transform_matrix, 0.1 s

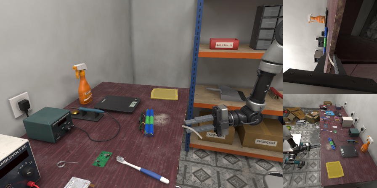R 582 -206 -2, 93 33 -16, -17 0 -99, 30. Camera 576 486 440, 27 -88 -39, -96 -29 -3
matrix: 0.328 -0.165 0.930 0.582 -0.943 -0.002 0.332 -0.206 -0.053 -0.986 -0.156 -0.002; gripper: 0.030

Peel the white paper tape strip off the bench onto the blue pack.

matrix: 0.150 -0.266 0.952 0.583 -0.988 -0.001 0.156 -0.203 -0.041 -0.964 -0.263 0.004; gripper: 0.019
